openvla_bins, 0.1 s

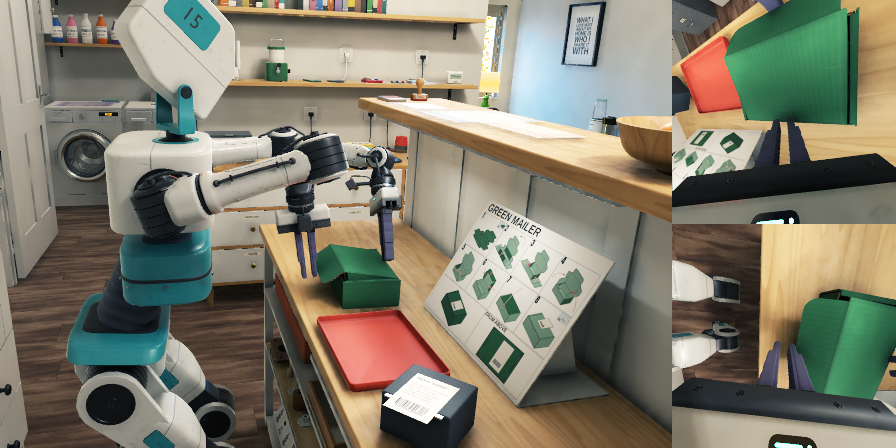R -68 120 1457, 9 94 32, 98 -15 15, 14. L 133 83 1490, 6 98 -18, -18 19 96, 13. Base. Camera 1400, 3 -96 -29

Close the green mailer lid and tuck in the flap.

129 135 130 128 128 128 28 128 128 128 128 128 128 28 128 128 128
